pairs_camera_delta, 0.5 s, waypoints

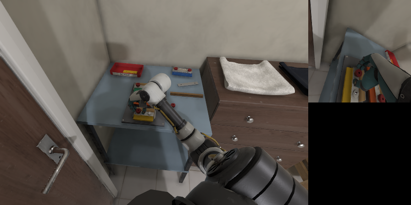R -78 39 733, 0 70 72, -89 -33 32, 36, tips 15 21 124, 23 72 125, 6 72 125, -10 40 66, -22 38 59. Base. Head -39 44. Camera 611, 2 -70 -72

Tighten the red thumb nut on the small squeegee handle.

position x=-1 y=-1 z=+1 rotation rx=+0.3 ry=-41.5 rz=-41.4 grip=-18 thumb thumb_x=+0 thumb_y=+7 thumb_z=+0 index index_x=+1 index_y=-6 index_z=+0 middle middle_x=+0 middle_y=-8 middle_z=+0 ring ring_x=+0 ring_y=+0 ring_z=+0 little little_x=+0 little_y=+1 little_z=+1 | base forward=+0 left=+0 turn_left=+0.0 | head pan=+0.1 tilt=+0.0
